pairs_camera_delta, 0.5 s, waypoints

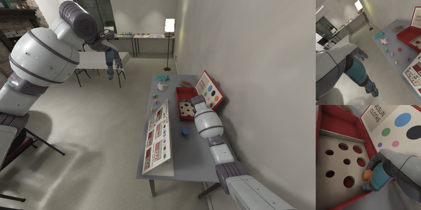R 358 82 955, 5 77 63, 67 -49 55, 47, tips 21 22 154, 30 90 155, 6 90 155. L -236 -192 587, 0 75 66, -5 66 -75, 119, tips 21 13 152, 30 -130 154, 6 -130 154. Base. Head 3 41. Camera 741, 0 -75 -66

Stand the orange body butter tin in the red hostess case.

R: position x=-1 y=-21 z=-17 grip=+1 thumb thumb_x=+0 thumb_y=+0 thumb_z=+0 index index_x=+0 index_y=+0 index_z=+0 middle middle_x=+0 middle_y=+1 middle_z=+0 | L: position x=+0 y=+0 z=+0
